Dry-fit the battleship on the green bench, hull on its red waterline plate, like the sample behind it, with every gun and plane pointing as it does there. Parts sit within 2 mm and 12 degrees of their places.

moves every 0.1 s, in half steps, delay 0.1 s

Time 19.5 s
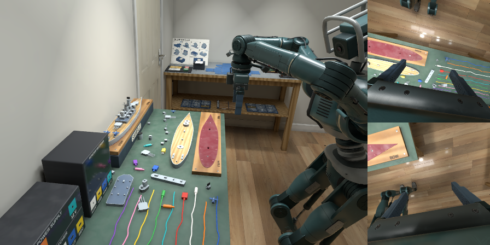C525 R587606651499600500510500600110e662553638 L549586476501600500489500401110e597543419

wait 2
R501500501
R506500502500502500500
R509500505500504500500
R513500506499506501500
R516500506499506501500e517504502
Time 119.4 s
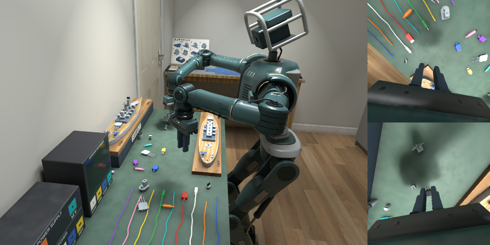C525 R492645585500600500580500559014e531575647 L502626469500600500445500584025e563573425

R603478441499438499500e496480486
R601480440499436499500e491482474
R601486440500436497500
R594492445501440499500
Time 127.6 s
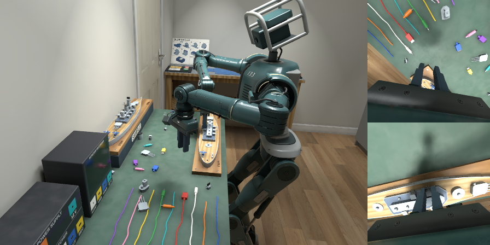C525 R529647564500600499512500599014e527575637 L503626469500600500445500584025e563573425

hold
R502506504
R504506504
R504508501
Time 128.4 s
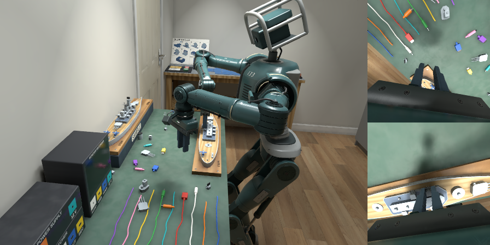C525 R530647563500600500512500599014e527575636 L502626469500600500445500584025e563573425

R502506494
R500506494
R498506496
R496506496
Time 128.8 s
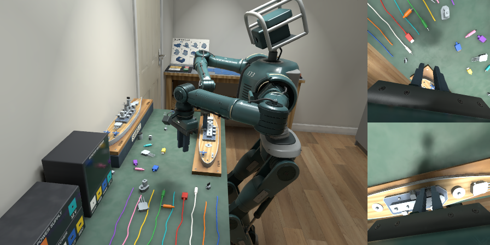C525 R530647563500600501512499599014e527575635 L503626470500600500445500584025e563573425

R494506495
R491506495
R490506496
hold
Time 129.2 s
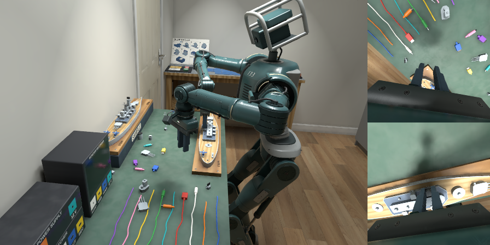C525 R529647563501600501512499599014e527575635 L503626470500600500445500584025e563573425

R490504499
hold
R492506501
R493506502
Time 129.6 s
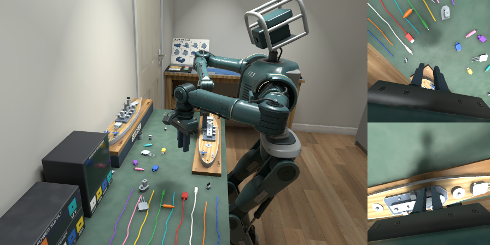C525 R529647563501600500512499599014e527575636 L503626469500600500445500584025e563573425

R496504502500500503500
R497504503
R500506503
R502506504
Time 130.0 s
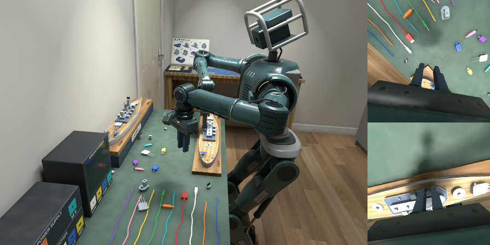C525 R529647563500600500511500599014e527575636 L503626469500600500445500584025e563573425

R503506503
hold
R502506504
hold
hold
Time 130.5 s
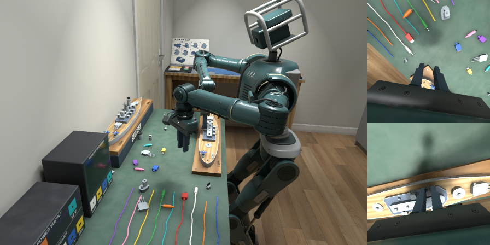C525 R529647563500600500512500599014e527575636 L502626469500600500445500584025e563573425

R503506505
R505508507
hold
R506506505
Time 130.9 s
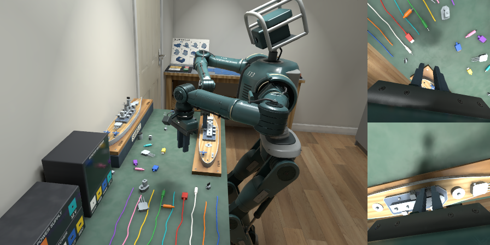C525 R530647564499600500512500599014e527575637 L503626469500600500445500584025e563573425

R507506507
R509506508
R509508508
R510508506
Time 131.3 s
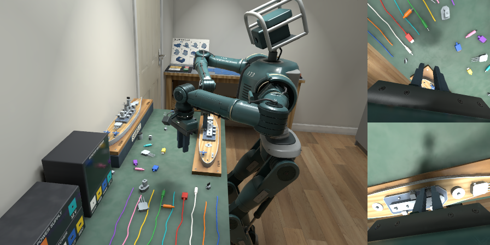C525 R530647564499600499512501599014e527575637 L502626469500600500445500584025e563573425

R501500501500500500500
hold
hold
hold
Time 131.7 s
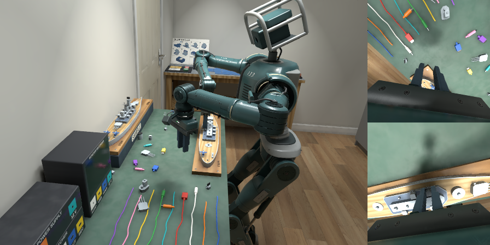C525 R530647564498600499512501599014e527575637 L502626469500600500445500584025e563573425

hold
R501500501500500500510
R501500501500500500506
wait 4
R500480500 L472510502495506509500
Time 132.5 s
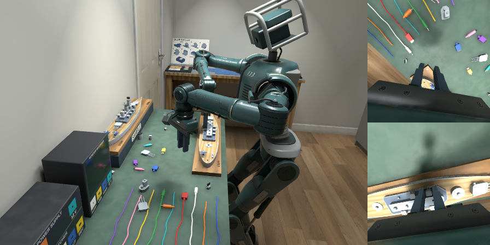C525 R530647564498600499512501599020e527575637 L502626469500600500445500584025e563573425

R499462507 L441520504488514519500
R495458541501496499500 L412528505483520528500
R492466578501492499503 L394532508481524537500
R491472607500490500500 L384534510480526541500e449488527
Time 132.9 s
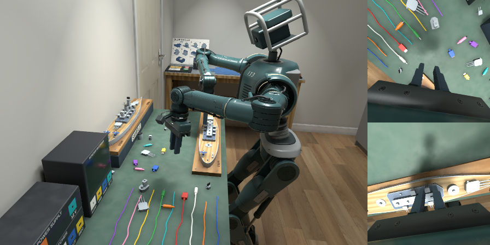C525 R530641567499600499511501599020e529572641 L492630470489599493452500588025e558571428

R490478617499488499500 L382534510481528542500
R490482622501488499500 L380534511486528543500
R490484622501488499500e592500598 L380534511487528545500e460522521
R489484621501488499500e596502585 L380532511489526546500
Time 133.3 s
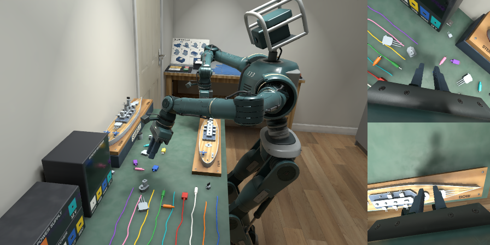C525 R528636590499600499503501600023e544571664 L468637472459590487470501595025e547570433

R489484621501488499500e599506575 L382532513491526546500
R489484621501488499500 L385536515494526546500
R490484622501488499500 L393540515495526541500
R489482621501488499500 L417542512498520533500
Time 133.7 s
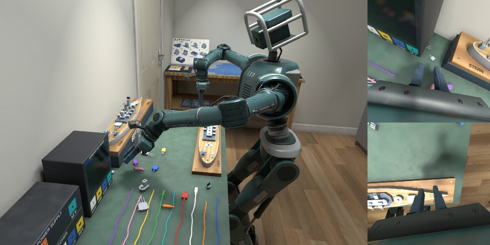C525 R526632616500600499494501600023e565572680 L443645475431572492488500599025e538576439

R489482621503488500500 L445540508500514524500
R489482621503488500500 L473526503
R489484618503488500500 L490510499500502506500
R489486603501490499500
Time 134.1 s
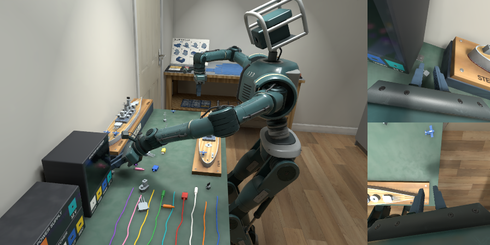C525 R524629641500600499486501599023e583577687 L431653477419559499499500600025e533585444

R492490581501492499500
R496494544
hold
hold
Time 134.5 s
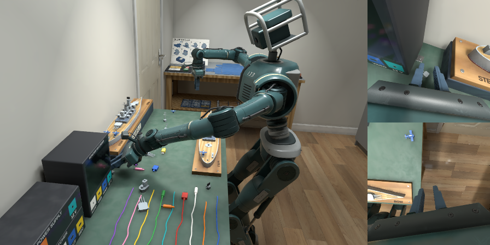C525 R522627658501600500480501598023e590578689 L431652477419558499499500600025e533586444

R499500499
hold
hold
L499512499500500500475
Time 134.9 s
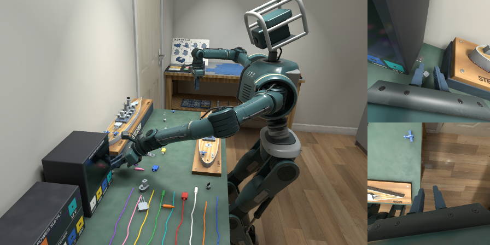C525 R522626658501600500480500598023e590578689 L431652477419558499499500600025e533586444

L499522499
L500524500
L500516500
L500510500
